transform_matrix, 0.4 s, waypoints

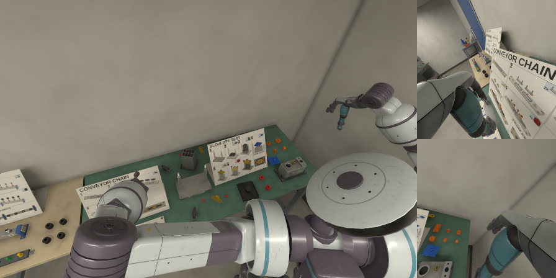R 667 -276 1340, 0 0 -100, 100 0 0, 119, tips 21 -14 152, 30 130 154, 6 130 155. L 214 831 1046, 8 6 -100, 32 -95 -4, 34, tips 22 -21 153, 22 -95 155, 8 -56 78. Base. Camera -167 371 2012, 68 3 -73, 6 -100 1
right matrix: -0.001 1.000 0.000 0.667 1.000 0.001 0.002 -0.276 0.002 0.000 -1.000 1.340; gripper: 0.119; thumb: 0.021 -0.014 0.152; index: 0.030 0.130 0.154; middle: 0.006 0.130 0.155
left matrix: 0.946 0.316 0.076 0.214 0.312 -0.948 0.063 0.831 0.092 -0.036 -0.995 1.046; gripper: 0.034; thumb: 0.022 -0.021 0.153; index: 0.022 -0.095 0.155; middle: 0.008 -0.056 0.078
base: 0.000 0.000 0.000

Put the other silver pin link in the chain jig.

right matrix: 0.000 1.000 0.000 0.667 1.000 0.000 0.001 -0.276 0.001 0.000 -1.000 1.340
left matrix: 0.911 0.395 0.118 0.147 0.391 -0.919 0.058 0.848 0.131 -0.007 -0.991 0.942; gripper: 0.019; thumb: 0.022 -0.030 0.152; index: 0.023 -0.086 0.154
